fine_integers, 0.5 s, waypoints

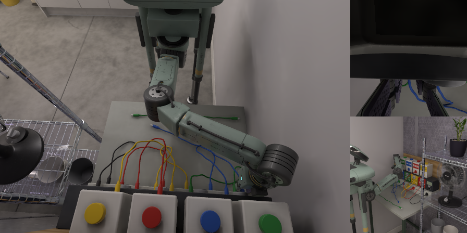R 783 267 143, 8 0 -100, 2 -100 0, 22. Base. Camera 864 55 802, -45 -4 -89, -6 100 -2
78276,26745,14265,-31375,-331,-1211,2211,0,0,0

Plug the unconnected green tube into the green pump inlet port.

66704,27475,16136,-30231,-7930,-1104,2214,-6,-3,-1
